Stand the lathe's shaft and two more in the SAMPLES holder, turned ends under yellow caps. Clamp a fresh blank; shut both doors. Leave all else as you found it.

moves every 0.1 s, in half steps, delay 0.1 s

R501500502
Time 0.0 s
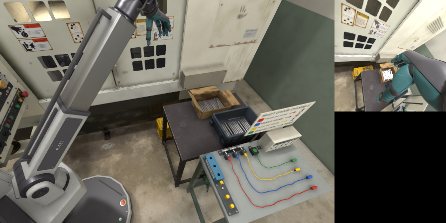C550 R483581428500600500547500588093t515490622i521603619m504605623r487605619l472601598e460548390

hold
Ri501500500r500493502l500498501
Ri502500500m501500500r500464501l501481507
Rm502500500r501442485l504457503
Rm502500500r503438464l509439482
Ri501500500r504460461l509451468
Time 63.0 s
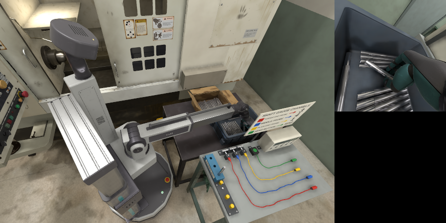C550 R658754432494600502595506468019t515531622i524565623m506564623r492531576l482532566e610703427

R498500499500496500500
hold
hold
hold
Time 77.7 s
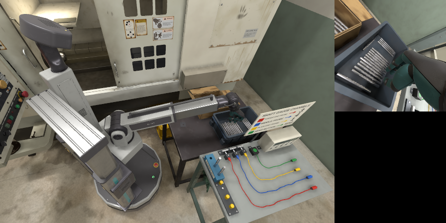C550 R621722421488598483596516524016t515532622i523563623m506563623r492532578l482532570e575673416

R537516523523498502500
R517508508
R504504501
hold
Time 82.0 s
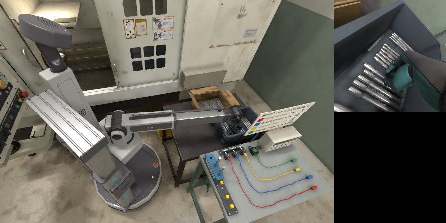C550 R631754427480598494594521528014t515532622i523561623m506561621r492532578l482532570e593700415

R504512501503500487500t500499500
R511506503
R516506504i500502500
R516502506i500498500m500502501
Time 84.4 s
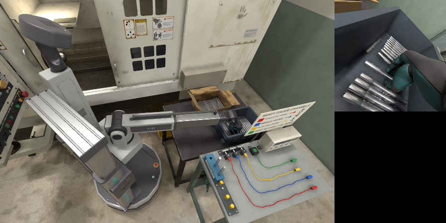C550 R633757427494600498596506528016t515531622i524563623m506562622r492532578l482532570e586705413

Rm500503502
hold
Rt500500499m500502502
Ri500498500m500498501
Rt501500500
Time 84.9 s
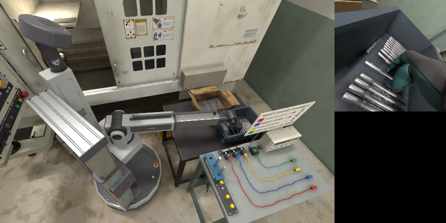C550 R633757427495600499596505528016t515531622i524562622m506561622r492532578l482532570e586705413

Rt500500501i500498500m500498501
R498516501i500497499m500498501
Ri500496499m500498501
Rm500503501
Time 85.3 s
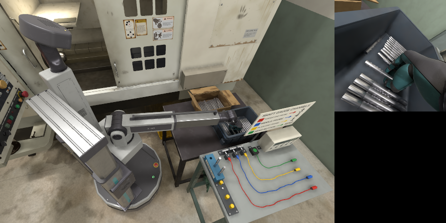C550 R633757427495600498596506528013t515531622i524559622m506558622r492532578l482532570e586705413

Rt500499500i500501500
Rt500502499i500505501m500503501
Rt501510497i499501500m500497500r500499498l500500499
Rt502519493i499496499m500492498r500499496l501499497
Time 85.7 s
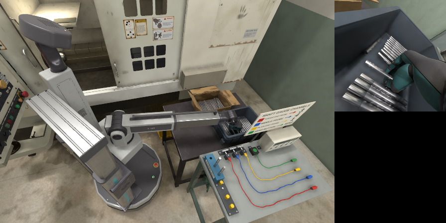C550 R633757427494600498596506528012t515531622i523558622m506559621r492532578l482532570e586705413

Rt503525490i498491498m500489496l502499496
Rr500499496l502499496
Ri498491497m499490496r500499496l502500496
R498514501r500499496l501499496
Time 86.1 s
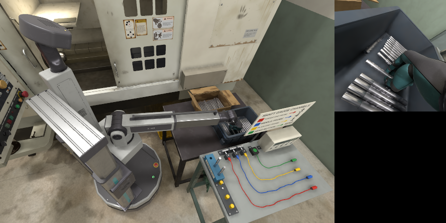C550 R633757427494600498596506528008t516535621i523558622m507558621r492531574l483531566e586705413

R498504501i499491497r500499496l501499496
R498490501r500499496l501499496
R500478500501502502500m499488495r500499496
R500468500500506500500t502521491i499490497r500499496
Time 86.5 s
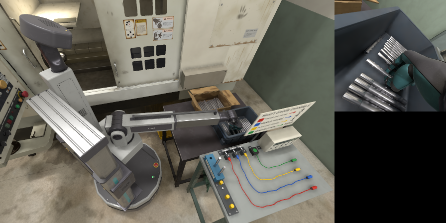C550 R633756427493600498596507528008t516535621i523559622m506558622r492529570l484530561e586704413

R502476499500516500500r500499496l500501499
R502490499500524500500
R503498497500528500500t501521491r500500496l500501499
R503500497500530500500
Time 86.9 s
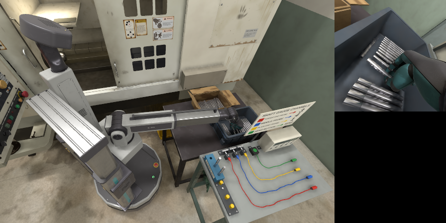C550 R633752427493600499599507515008t516535621i523559622m505557622r492528567l483530558e585701415

R501498498500530500500
R501498498498530501500r499500497l500500499
R503498497498530501500
R503500497500530500500
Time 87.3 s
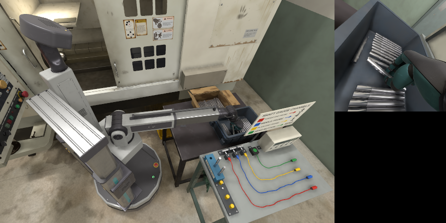C550 R634752426493600501599507492008t516535621i523559622m505557622r492529565l483531557e585701418

R501498498499530498500
R502498499498528499500
R502498499498528501500
R503500497500526500500t500521491
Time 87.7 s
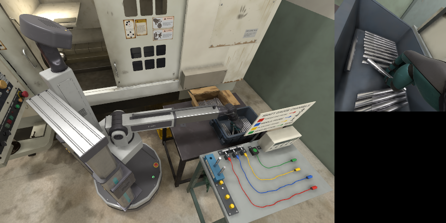C550 R634752425494600502595507470008t516535621i523559622m505557622r492529564l483531556e585701423

R501506498500518500500
R500512500498510501500
hold
R500502500
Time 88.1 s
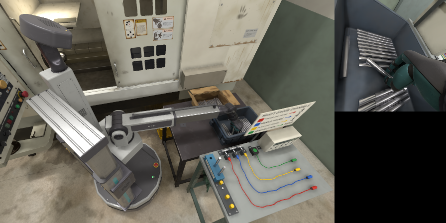C550 R635753425494600503591506459008t515535621i523558622m505558622r492529564l483531556e586702425

hold
hold
R501504502t499518493i499491497m501490495
Rt500508497i499496499m500496498r500500499
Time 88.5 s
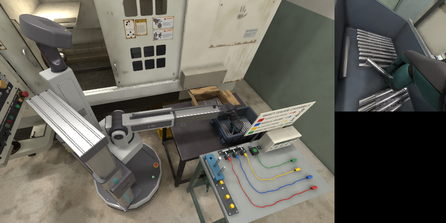C550 R635753425494600503591506459008t515535621i523558622m505557622r492529564l483531556e587702426

Rt500499500i500501500m499500500r500500499
Rm499501500r499500500
Ri500501500m500501500r499500500
Rt500500499i500501500m500501500r500500499
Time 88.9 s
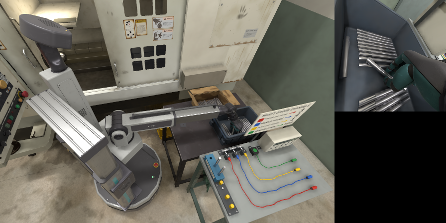C550 R635753425494600503591506459012t515533622i523560622m505559622r492528564l483531556e587702426

Rt500499500i500502500m500502500r500500499
Rt500498500i500502500m500502500
hold
Rm500502500r500500502l500500502
R498498501500502500500i500501500m501502500r500501505l500500505
R498500501500504500500m501502500r500501505l500501510
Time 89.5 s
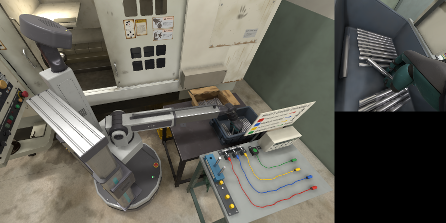C550 R635754425494600503591507459016t515531622i523562622m505562622r492528565l482530556e587702426

R498500501500504500500i500502501m501502501r500503507l500501507
R498500501500504500500r500502507
R498500499500504500500r499501507l501500505
R498500501500504500500l500501506
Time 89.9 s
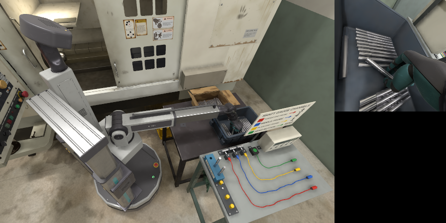C550 R634754425494600503590507456019t515531622i523564623m506564623r492531573l482531565e586702426

R498500501
R500500500500502500500l500501502
R500500500l500501501
hold
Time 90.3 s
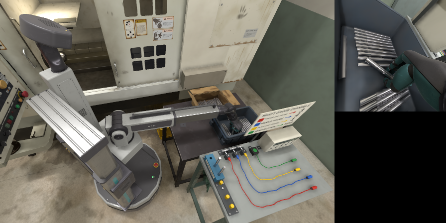C550 R634754424494600503589507454019t515531622i523564623m506564623r491531578l482532570e586702426

hold
Ri500497500m500499500l500500501
Rt500504500i501494499m500495500
Ri501494499
Rt500504500i500495499m500495500
Rt500499500m500495499
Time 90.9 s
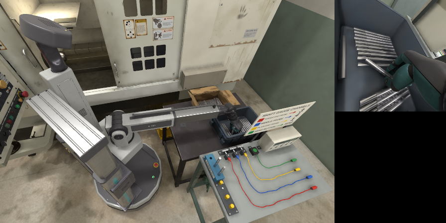C550 R634754424494600503589507454012t515533622i524559622m506560623r491531579l482532570e586702426

Ri499500500m500494500
Rt500508497i499496499m500497498r500500499
Rt502519494i499492498m500495497r501499496l501500497
Rt503527489i498488496m500491494l502499496
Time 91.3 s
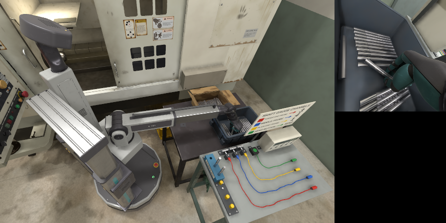C550 R634754424494600503589507454011t515532622i523558622m506558623r491531578l482532570e586702426

R501498502t503524490m499489494r501499496
Ri497487496m499487494r500499496l502500496
R501490502t503523490r500499496l501499496
R500478500r500499496
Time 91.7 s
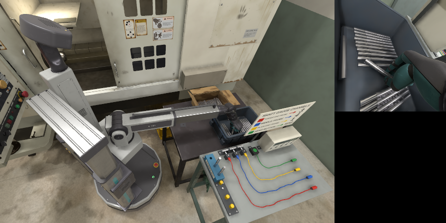C550 R634754424494600503589507454008t515534622i523558622m506558623r492530574l484531565e586702426

R500456500m499489495r500499496l501499496
R500434500r500499496
R499422502
R501418502r500499496l500500498
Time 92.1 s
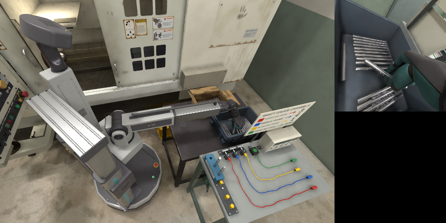C550 R634743424494600503589507454008t515534622i523557622m506558623r492528570l484530560e586695426

R501418502
R500418500
R501434502t504524489r500500497l500501499
R501454502
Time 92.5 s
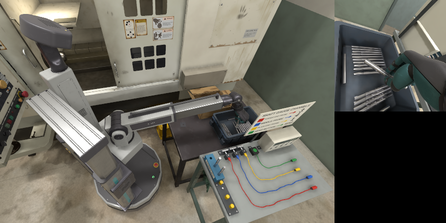C550 R634726424494600503589507454008t515534622i523557622m506557623r492528567l484530558e586679426

R501476502
hold
Rr500501498
hold
R498498501
R489494497496498501500
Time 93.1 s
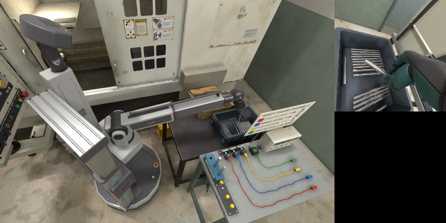C550 R634721424494600503589507454008t515534622i523557622m506557623r492528565l483531557e587674426

R473488492490496503500
R447478485481494507500
R419468474470490510500
R402464464462486512500
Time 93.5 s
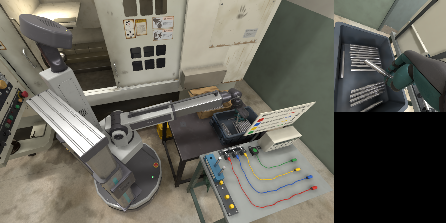C550 R628719422492600496590505456008t515534622i523557622m506557623r493529565l483531557e582672427

R395462455458486515500
R398462442457486517500
R405464430457486517500
R417464418457486517500
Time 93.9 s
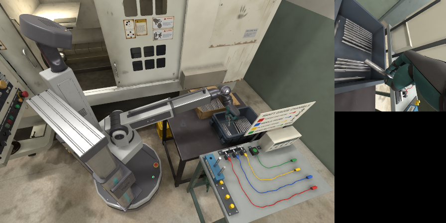C550 R606711411485593466594502465008t515534622i523557622m506557623r493529565l483531557e563669428

R425464410457486517500
R433464402457488517500
R442466397457488517500
R448466394457488517500
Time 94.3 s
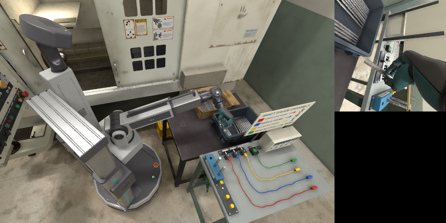C550 R589703390481575437597503474008t515534622i523557622m506557623r493529565l483531557e548668420

R448468394457490519500
R449468389457490519500
R450470389459490517500
R453480399461490516500
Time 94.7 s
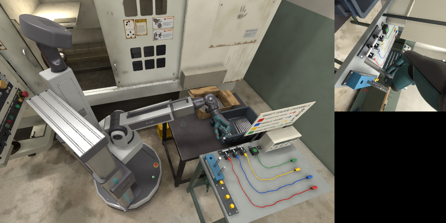C550 R578695365479550416598509481008t515534622i523557622m506557623r493529565l483531557e538671407

R459492414465492515500
R476510446477494508500
R491526482
R500522500
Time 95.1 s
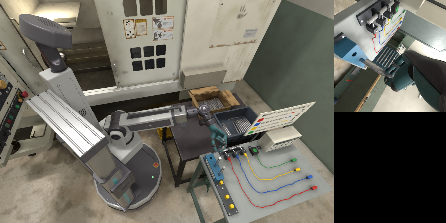C550 R570693347481527406598513484008t515534622i523557622m506557623r493529565l483531557e528678396

R501510502
hold
hold
R502510501501500502500
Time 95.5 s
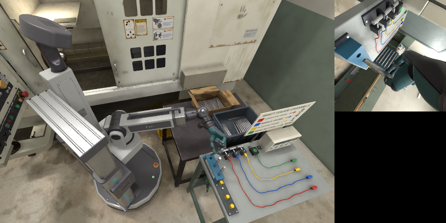C550 R569696346481527405598513484008t515534622i523557622m506557623r493529565l483531557e528681396

R502524501501500504500
R504528499501498504500
R504526499503498503500
R505520497
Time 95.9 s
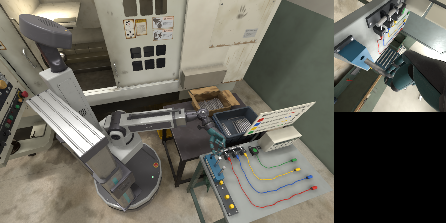C550 R570700346481527405598515485008t515534622i523557622m506557623r493529565l483531557e528683395

R505510495500500500500
R503502495498500499500
R500500500496500499500t502524489m500490496r499500498
R499502504496500499500
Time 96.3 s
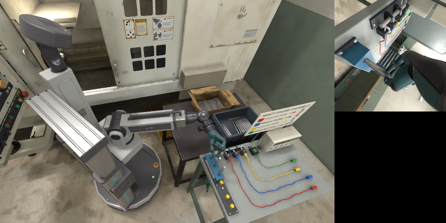C550 R571703345481527406598516485008t515534622i523557622m506557623r493529565l483531557e529686394

R500502506495500497500
R500502506493500498500
R500502508493500498500
R498502509493500498500
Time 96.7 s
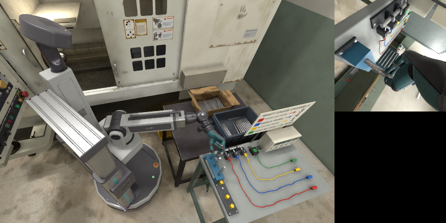C550 R570703345481523405598514484008t515534622i523557622m506558623r492528564l483531557e528688395

R498504509493500498500
R498504507493500498500
R500504506493500498500
R499504504
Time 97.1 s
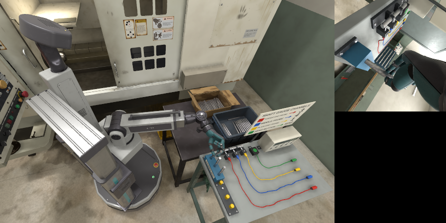C550 R570703346482519403598510484008t514534622i523557622m506558623r492528564l483531557e527690397

Rt505524489i499488496m499489494
hold
hold
R501502502502500501500
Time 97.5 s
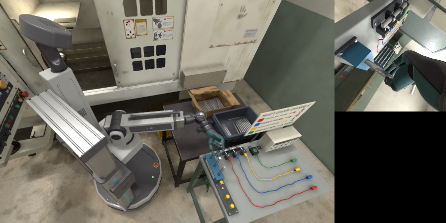C550 R570703346482517403598509484008t514534622i524557622m506558623r492528564l483531557e527691397

R501498502505500503500
R500494500507500502500
R501490498507500504500
R501488498507500504500
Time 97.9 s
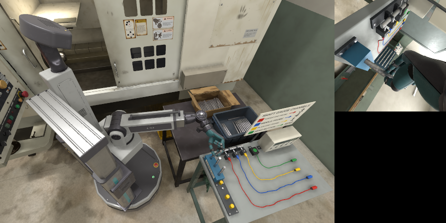C550 R570702346482520404598511484008t515534622i524557622m506558623r492528564l483531557e527689397

R502488499507500502500
R502486499507500502500
R501488498507500502500t505524489m499489495
R501490498505500503500
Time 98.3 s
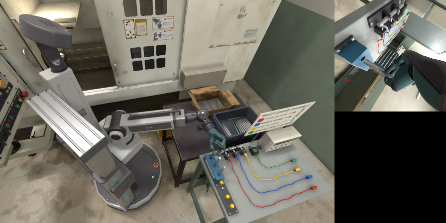C550 R570700346482525405598515485008t515534622i524557622m506558623r492528564l483531557e528685395

R502492499503500503500
hold
hold
R501498504
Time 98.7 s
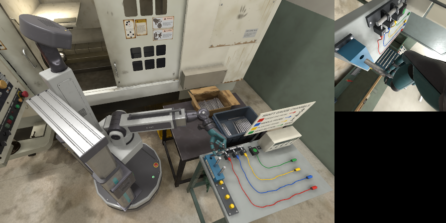C550 R570699345481527406598517485008t515534622i524557622m506558623r492528564l483531557e529682394

hold
R501498502
hold
R499504504499502498500
R498516507499502496500
R499520504498502494500
R501514498
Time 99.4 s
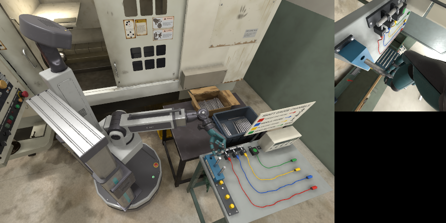C550 R570700346481527406598515484008t515534622i524557622m506557623r492528564l483531557e528684395

R504506493
R504504493
R503504497
R502502499498498499500
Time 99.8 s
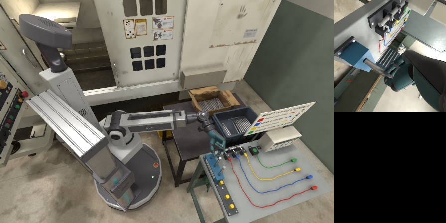C550 R570703344481527406598513484008t515534622i524557622m506557623r492528564l483531557e529686394

R501500502496498499500
R499500504495500497500
R500500506493500498500
R500500508493500498500
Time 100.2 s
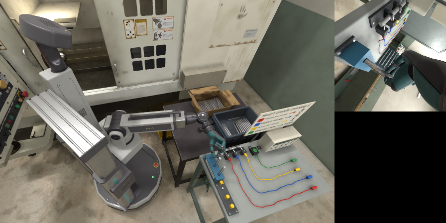C550 R571703344482525405598512484008t515534622i524557622m506558623r492528564l483531557e528687394

R498502509493500498500
R498502507493500498500
R498502507493500498500t506525489
R500502506493500498500
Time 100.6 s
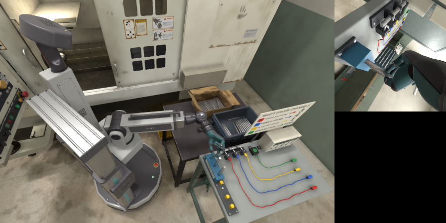C550 R570703345482521404598509484008t515534622i524557622m506558623r492528564l483531557e527690396

R499502504495500497500
hold
hold
hold
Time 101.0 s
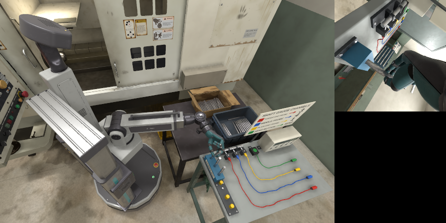C550 R570704346483518403598507484008t516534622i524557622m506558623r492528564l483531557e527692397

R501500504496500499500
R500502506493500498500
R500504508493500498500
R498504509491500496500
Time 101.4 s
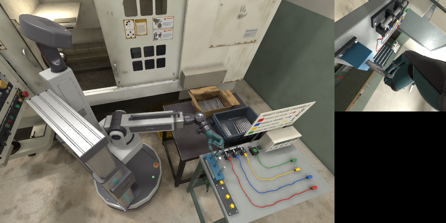C550 R570704346483515403598505483008t516534622i524557622m506558623r492528564l483531557e526693397

R498506509491500496500
R498508509491500496500
R498510509489500497500
R498514509489500497500
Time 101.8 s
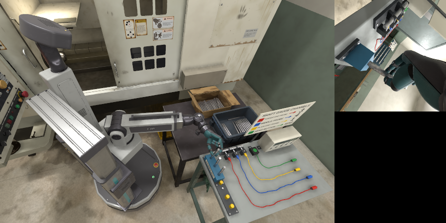C550 R569705348483509402599501483008t516534622i524557622m506558623r492528564l483531557e525697399

R500520506493500498500
R499524504
R501526502498500499500
R501524502i497488496m499490496
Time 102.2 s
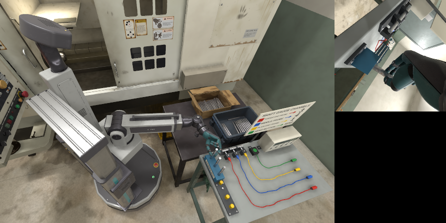C550 R568709349483504402599499483008t516534622i524557622m506557623r492528564l483531557e525703400

R501514502
hold
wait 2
Rt503513495i499494498m500495498r500500499
Rt499500500i501500500m501500500r500500499l501500500
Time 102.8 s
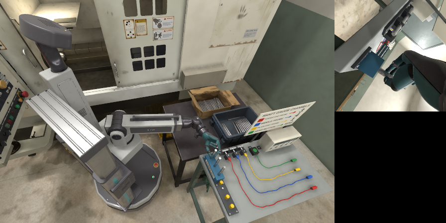C550 R568712349483504401599498483008t516534622i523557622m506557623r492528564l483531557e525706400

Rt500499500i500501500m500501500r499500500l499500500
Rr499500500l499500500
Rt500500499i499501500m499501499r500500499l500500501
Rm500501500r501500500l501500500
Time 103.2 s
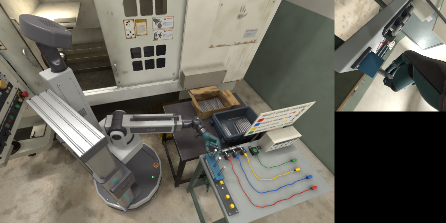C550 R569712349483504401599498483012t515532622i524558622m506559623r491528564l482531556e525706400

Rt500496500i500505501m500505500r500500501l501500501
Rt500492500i500509501m500509500r500501505l500501504
Rt500493500i500509501m500509500r500501505l500500506
Rt500497500i500506500l500501510
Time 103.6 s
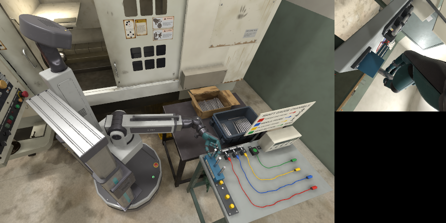C550 R568712349483504401599498483020t515529622i523563623m506563623r492528566l483531558e525706400

Rr499502508l500500506
Rt500501500m501501500
R502498506r499502506l500500505
R504496515r500501503l500501505
